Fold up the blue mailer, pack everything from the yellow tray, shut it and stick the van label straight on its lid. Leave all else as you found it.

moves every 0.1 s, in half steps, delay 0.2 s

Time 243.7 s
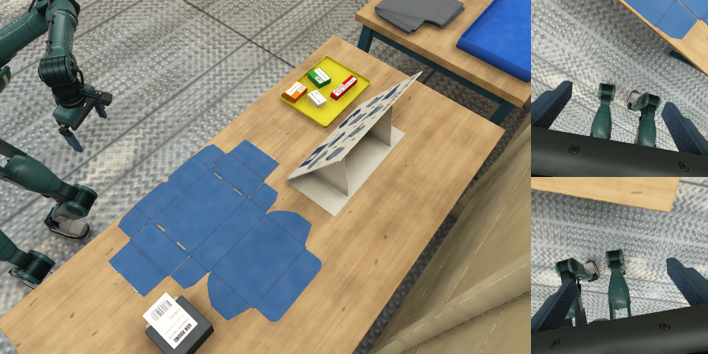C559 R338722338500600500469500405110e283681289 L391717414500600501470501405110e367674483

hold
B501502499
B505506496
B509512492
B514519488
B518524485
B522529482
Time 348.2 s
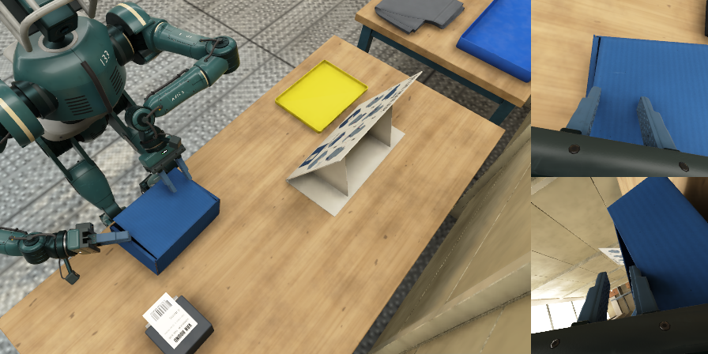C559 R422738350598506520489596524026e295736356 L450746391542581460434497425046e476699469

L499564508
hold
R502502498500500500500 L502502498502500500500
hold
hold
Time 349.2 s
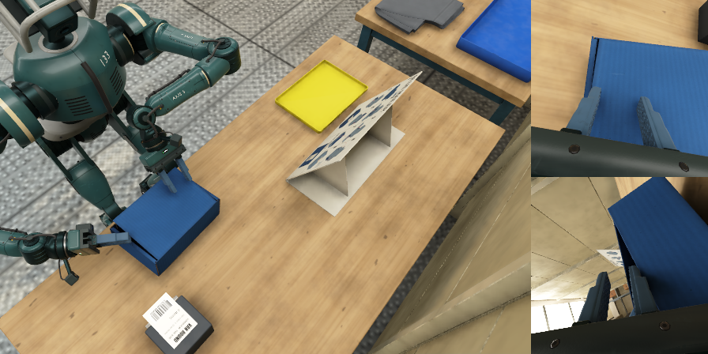C559 R422739350598507520488597523025e295736356 L450746391542579456435493425045e477700471

R494526489511500494500 L491514491513502492500
R492532487513500492500e503566533 L489516490515502492500
R493528491513502492500e505560533 L491514493513500492500
R495522493509502493500e504544525 L493514495511500494500
R497514493507500495500e504530517 L496512497509502497500
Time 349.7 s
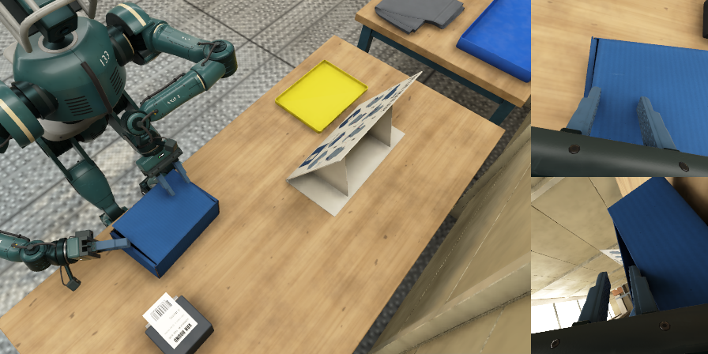C559 R421744348598502521492595529025e295743359 L449746389546580461434501424046e474699466

R494504489e502520512 L498510500506502499500
R487498480e499512510
R475496462 L500510502
R467492449
R467474451
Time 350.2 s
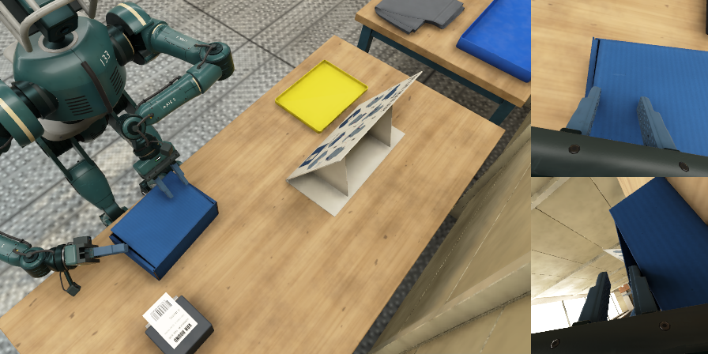C559 R419746344598498521495594533025e296750364 L448747388547580464434505425046e472698463

R470456457
R481464475
hold
hold
hold
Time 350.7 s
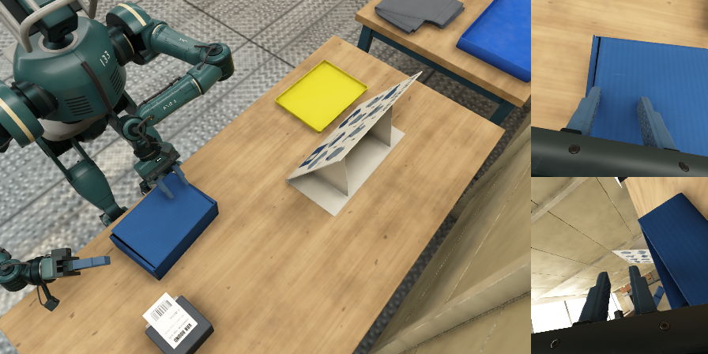C559 R412739335598498521495594533025e294746363 L448748388547581464434506425046e472699463

hold
hold
R502502500
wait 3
L491498495499492504500
L480494487499484508500
L474492482499482510500
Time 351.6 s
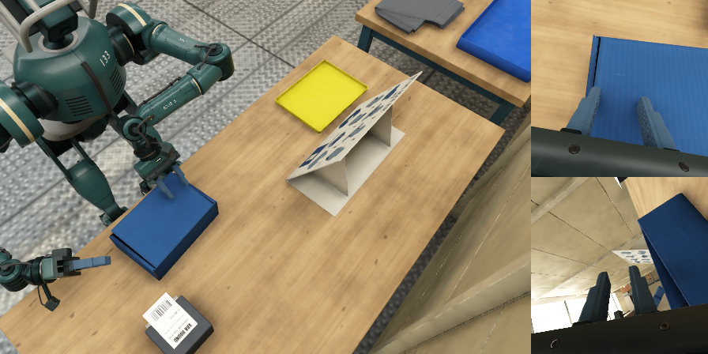C559 R412739335598498521495594533025e294746363 L448748388547581465434506425046e472699463

L472492482497484508500
L459494476497490506500
L448498472500496502500
L457508479e469496467
L477520493
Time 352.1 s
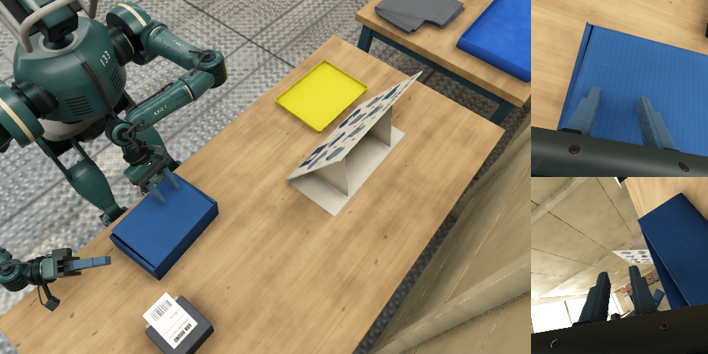C559 R412739335598498521495594533025e294746363 L441746384546583469444500417046e466700455

L492528499
L496532501
L498532500
L500526500
L500516500
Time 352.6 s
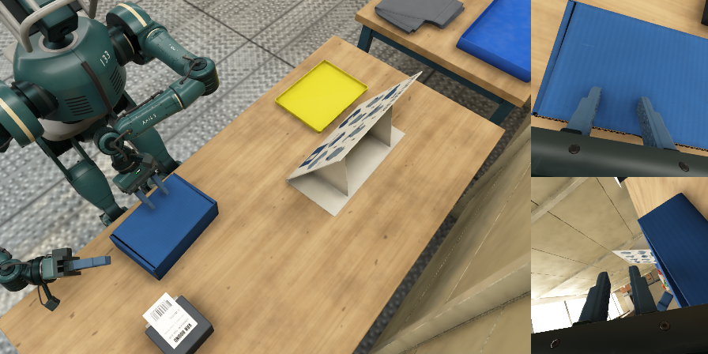C559 R412739335598498521495594533025e294746363 L435751381546583470444501417045e462701451

hold
hold
R506500489499512508520 L500468502
R511498481498522516500 L499432504
R508496487498518514500e487468490 L502436502
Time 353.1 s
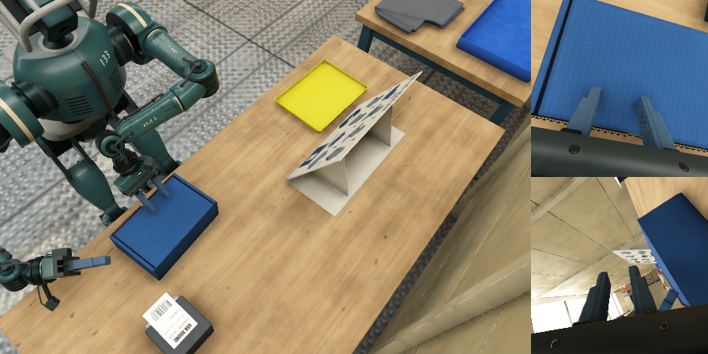C559 R412739335598499520495594533025e294746363 L435753381547583469444500417045e462703450

Re503514507
Re513546518
R498502498e519554523 L500500500
Re523556524
Re529558524
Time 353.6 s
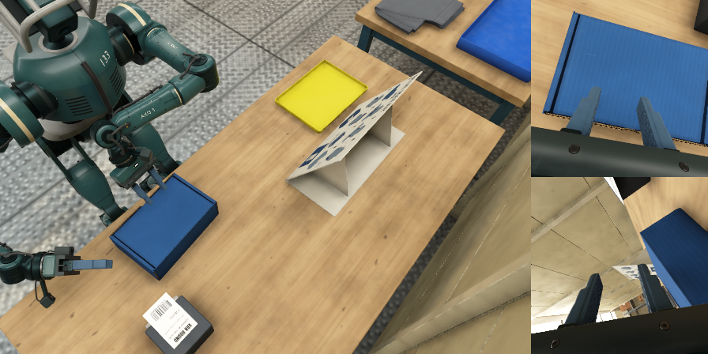C559 R414739332599506510491594532045e293745363 L435744381546583469444501417046e462698451

R503502494501508506500e520538515 L507498497497494506494
R506500485500518514500 L515496492496486516500
R511498479497526520500e476442472 L524494487493478521500
R511498477495528521500 L526494486493476523494
R511496477497530522500 L526494486492476525500
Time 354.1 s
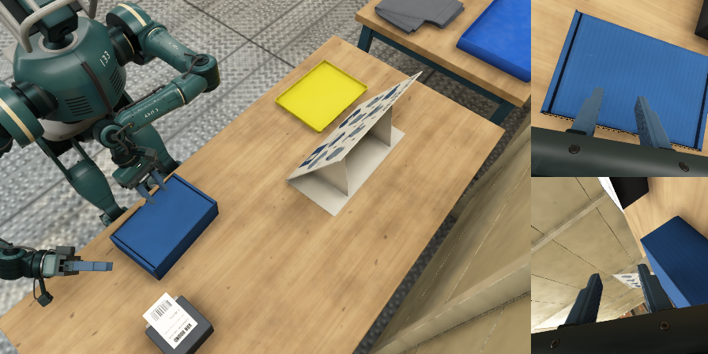C559 R414739330599513502487593533045e297754366 L437743381542586470450495414040e463699452

R509496479497528522500 L526494486492476525495
R507496479497528520500 L526494486492474525500
R507500477497530520500 L524492485493474523500
R505500479500526516500 L524492485493476523500e507504507
R502498488e519510493 L526492486492476525500
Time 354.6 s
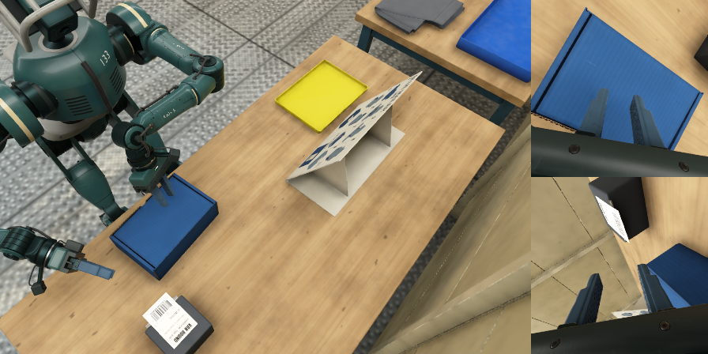C559 R417739324592532476478591535045e294734357 L443742377529592472474480406029e466703455

R499500496499504504500 L522494487493482519500
R500500500 L509498493497490510500
L500500498
hold
hold
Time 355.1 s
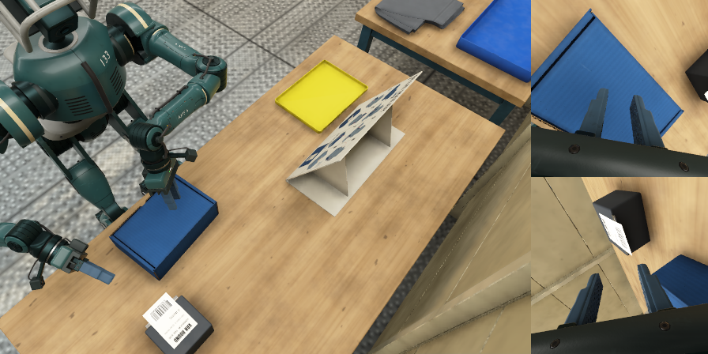C559 R417739322587537468475590536045e298738355 L448740374519594472492473404029e468704456

B498498502
B491493507
B482486515
B473478522
B466471528
B460467533
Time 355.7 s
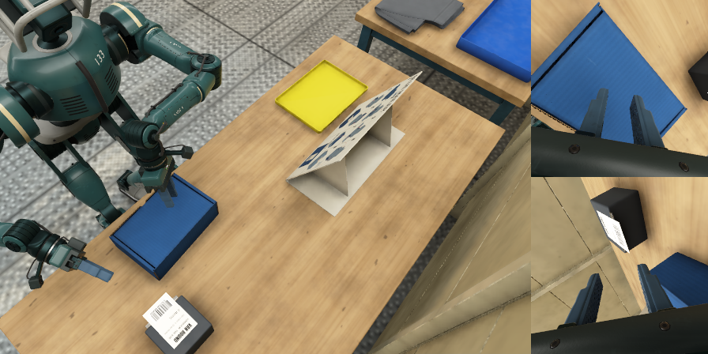C559 R416739324588537471474590535045e296738354 L445740377520594472494473404029e464704459

B457465535
B457465535
B460466534
B464469531
B471475525
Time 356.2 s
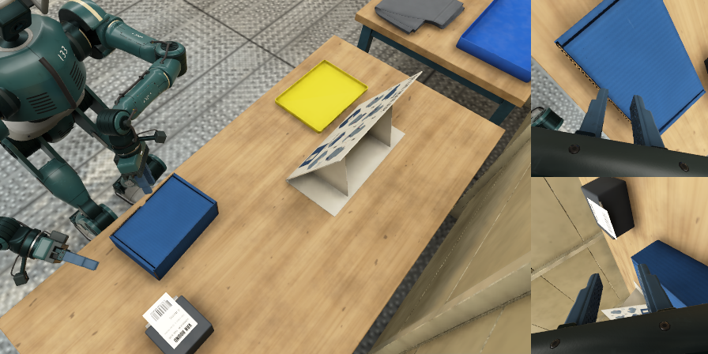C559 R405739331591537481470590532045e284738347 L428740387524594475506473404029e438704470

B478482518
B488490510
hold
hold
hold
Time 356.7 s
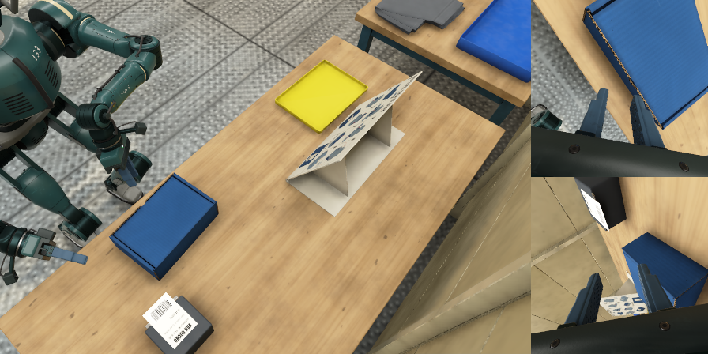C559 R399739334592537488468590530045e276738340 L417740391526594476512473405029e420704476

hold
hold
hold
R531506484497512510500 L511500496495490509500
R561512469493526517500 L522502491489478519500
R581514461493532521500 L532504491486474524500
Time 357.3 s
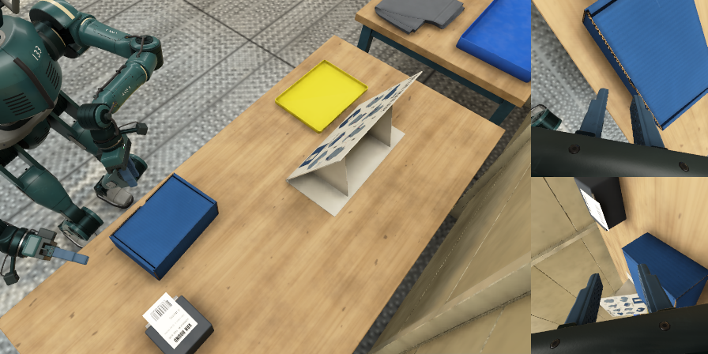C559 R400739333592538487467590530045e276738340 L418740391525594476513472405029e420704476

R576514463493532523500 L530504490486474524500
R574510463493532523500 L528500490486474524500
R576510465493534523500 L528502490486472524500
R578512465491530521500 L528500490486472524500
R573510468491526517500 L526500490487476522500
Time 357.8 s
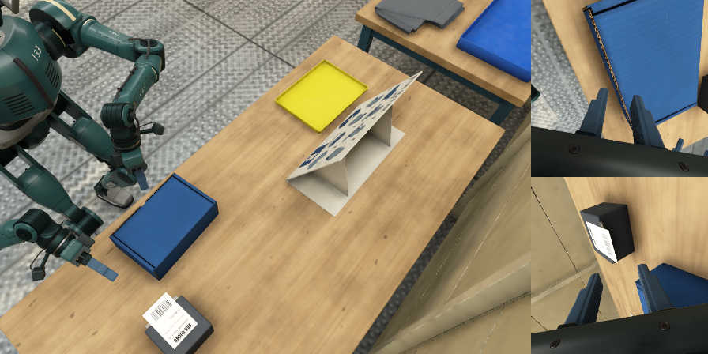C559 R419742324576552461459585534045e306747342 L425741388511594469541467415029e421709477

R546506478494516511500 L517500492492486515500
R517502492 L507500497495494505500
hold
hold
hold
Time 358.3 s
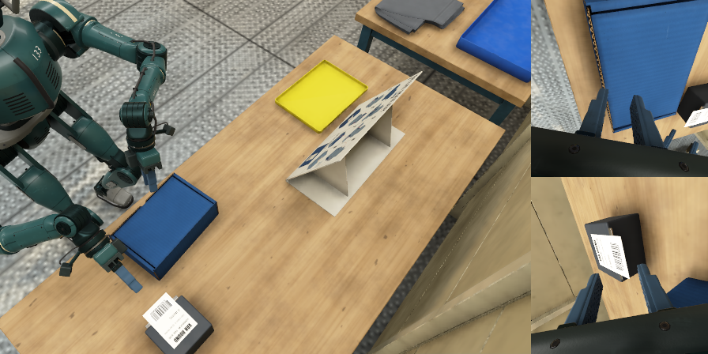C559 R432743319563557448456582536045e328744346 L429741386504593463557467424029e421712478

hold
R500500498
R501502496 L502500500
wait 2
R500500500
hold
R518510490e507484495 L507500497497494506500
R546530475e527472498 L517500492494486515500
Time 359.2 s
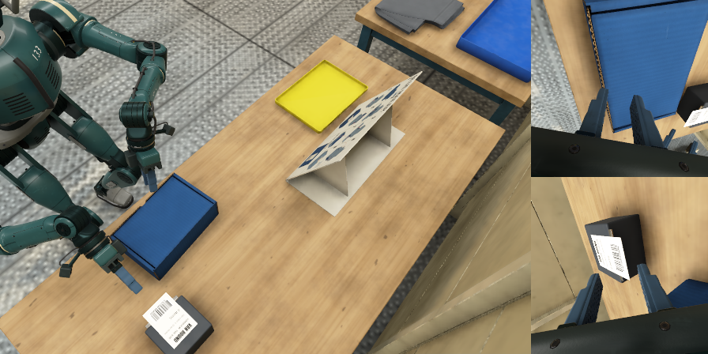C559 R432744318563557448456582536045e328744346 L430741387504593462557467424029e421712479

R560542462e538466502 L528502488489478521500
R556546462e539476510 L530502486487476522500
R539534469e533486511 L530500488486474524500
R527526480e523492509 L530498488486474524500
R514510490500500500494e512492504 L530500486486476524500
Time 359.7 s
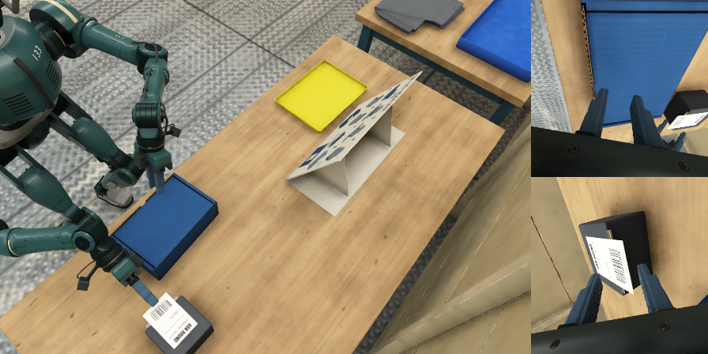C559 R442751311563557447456582536045e334739347 L435741384498590456570470435029e421714479

R500490500e501492496 L530498486487476522500
R493478507500500500494 L530500486487476522500
R493478507500500500494 L530500488489474523500
R495484503500500500494 L530500486489474523500
R498492502500500500494 L530498486487476522500
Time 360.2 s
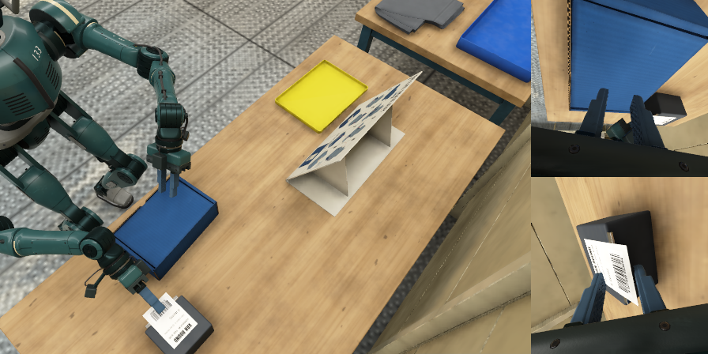C559 R445752309563557447456582536036e337737347 L442741381490583444588481456029e421717478

R498490500500500500494 L532498487486476524500
R500480500500500500494 L534500487486474524500
R505468497500500500494 L526500490489480519500
R509464493502500500494
R514458490502500500494
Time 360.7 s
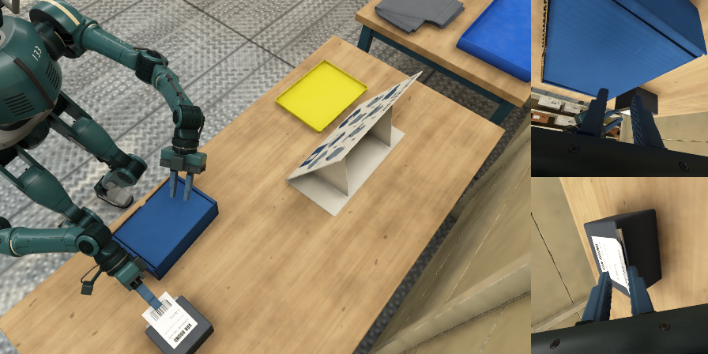C559 R444748310563557447456582536021e336735346 L451740378487573433598497478029e420719477

R514448488500500500495
R514436490500500500496
R511426492500500500497
R502438516
R489468557500498500500
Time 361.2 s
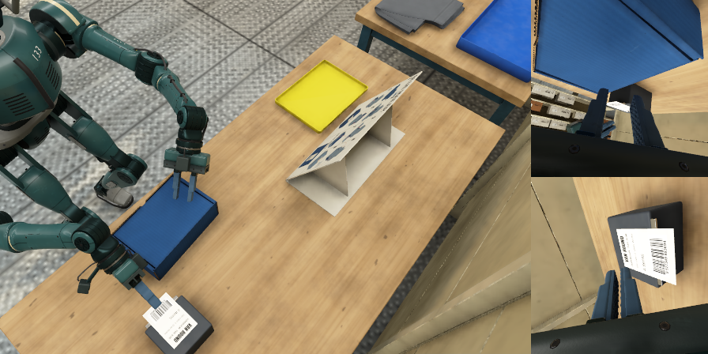C559 R447736307563558448456582537006e342728347 L452740377487571430598500482029e420720477

R479492586
R476500595500496498500
R475500597500496498500
R477500600500496500500
R477500600500496500500e494502497
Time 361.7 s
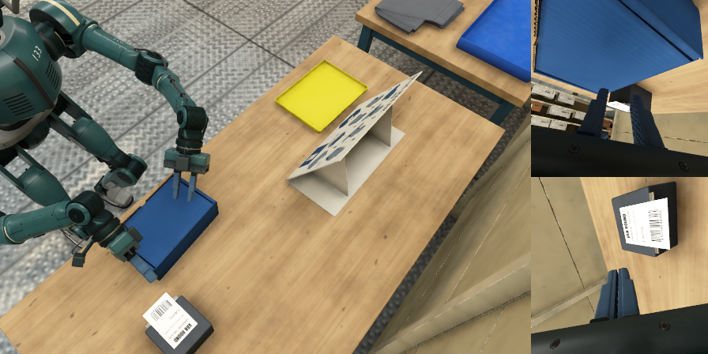C559 R444727322564557449455582536001e340727346 L452740377487571430598500482029e420720477

R477502600500496500500
R475500599500496500500
R477500602502496500500e513496508
R477500600502496500500e517482507
R477500600500496500500e518466503
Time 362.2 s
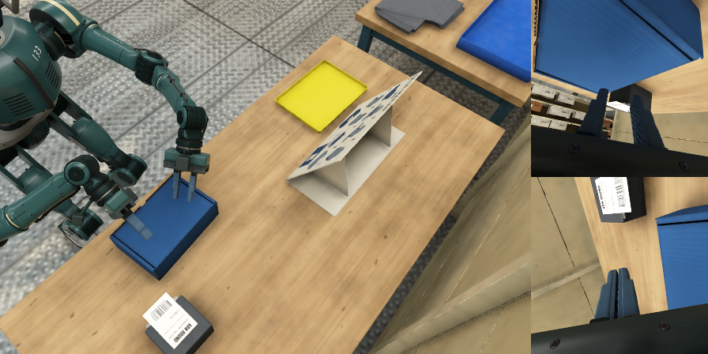C559 R437728347566557451454582534001e339730346 L452740377487571430598500482029e420720477

R482502580500496500500e514464500
R492500541
hold
hold
hold
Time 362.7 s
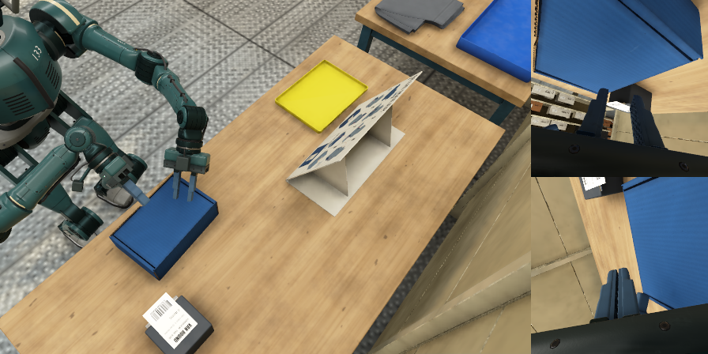C559 R432728368567557453454582532001e342723347 L452740377487571430598500482029e420720477

hold
hold
R500498500
hold
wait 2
R500512462500502500540
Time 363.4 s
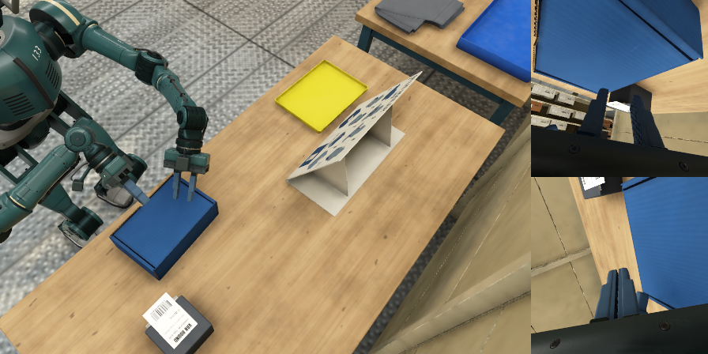C559 R432728368567557453453582533001e343723347 L452740377487571430598500482029e420720477

R499522425500504500540
R498528403500504500537
R500526405500504500500
R500526405500504500500
R500528405500504500500
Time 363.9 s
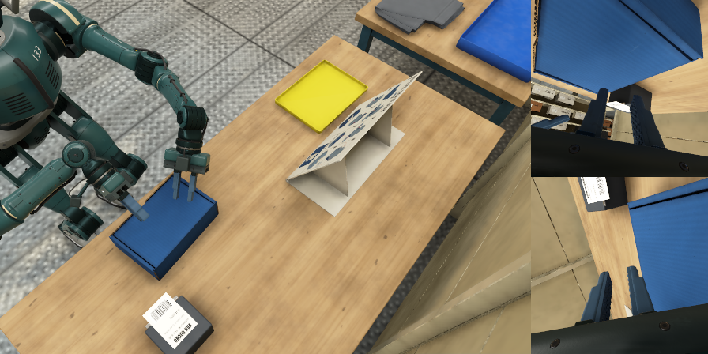C559 R432731356566557452454582534025e336725343 L452740377487571431598500482029e420720477

R500530405500504502500
R504530408500504500500
R507534410500504500500
R513540413498504500500
R526546423498504500500
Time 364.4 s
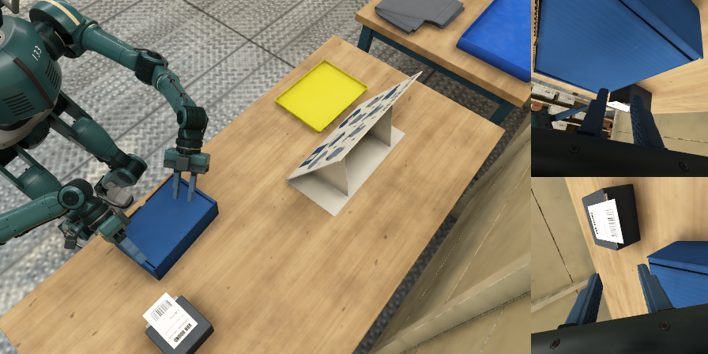C559 R433738331564558450455582536044e328726339 L452740377487571430598500482029e420720477

R538552437
R544550452500502500500
R542544464
R534532477
R522520485500500500494
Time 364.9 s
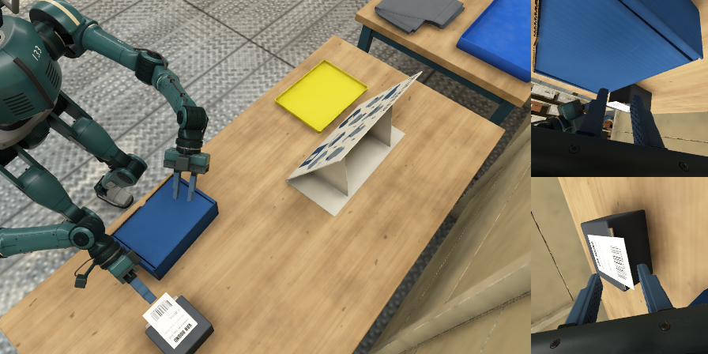C559 R441750312563557447456582537044e331729341 L452740377487571431598500482029e420720477

R507498497
R495482505500498500494
R493476509500500500494
R493480507500500500494
R497488504500500500494
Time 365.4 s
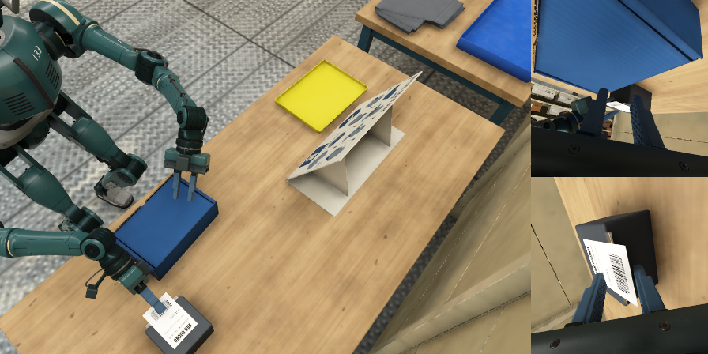C559 R445753309563557448456582537035e335729344 L452740377487571431598500482029e420720477

R498496500500500500494
R500500500500500500494
R502500502500500500494
R500500500500500500494
R500500500500500500494
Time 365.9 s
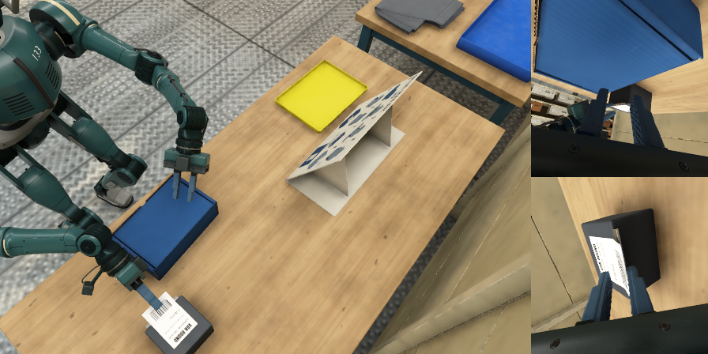C559 R444750310563557448456582537020e335728343 L452740377487571430598500482029e420720477

R500500500500500500495
R500500500500500500497
R500500500500500500497
hold
hold
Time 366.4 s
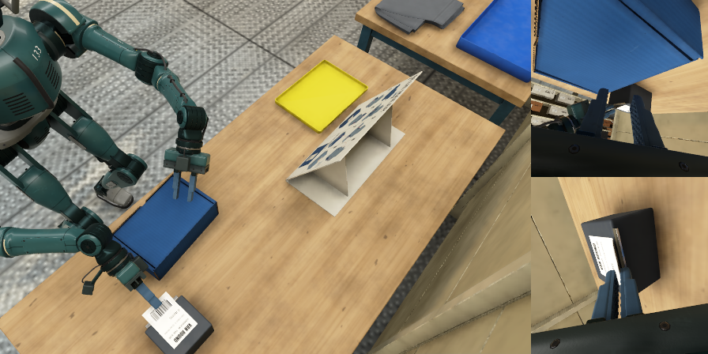C559 R444750310563557448456582537005e335728343 L452740377487571430598500482029e420720477

hold
hold
hold
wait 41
R500486500
R502472498
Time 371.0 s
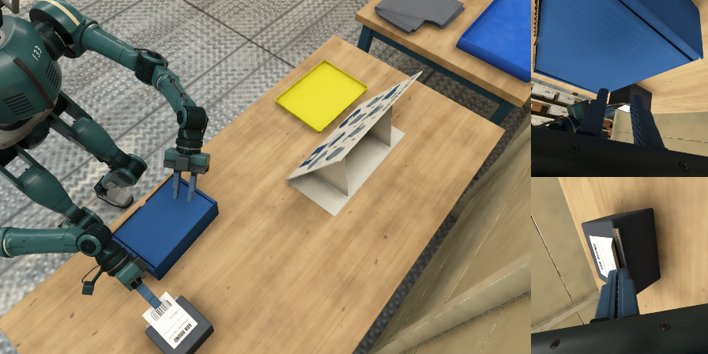C559 R444750310563557448456582537001e335728343 L452740377487571430598500482029e420720477

R507462495
R511462492
R514452488
R514442490
R508436501
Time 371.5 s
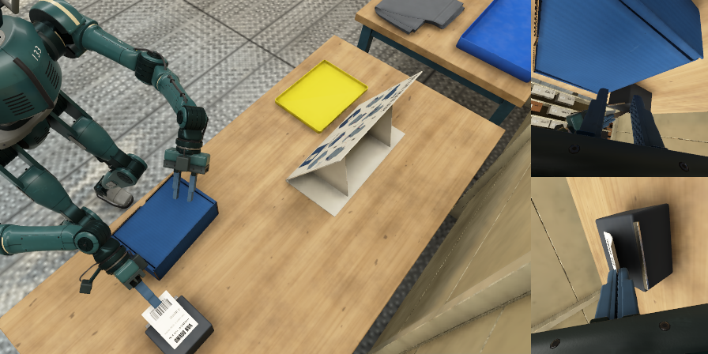C559 R446742309563557448456582537000e337725343 L452740377487571431598500482029e420720477

R504440517
R494456540
R487472563500498500500
R480486582500496500500
R478496594500496500500
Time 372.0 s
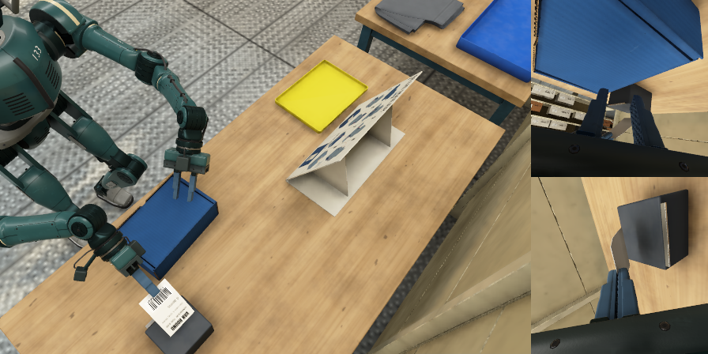C559 R446729313563557448456582537000e339719344 L452740377487571430598500482029e420720477

R475500597500496500500
R475502599500496500500
R475502599502496500500
R477500602502496500500
R477500602500496500500
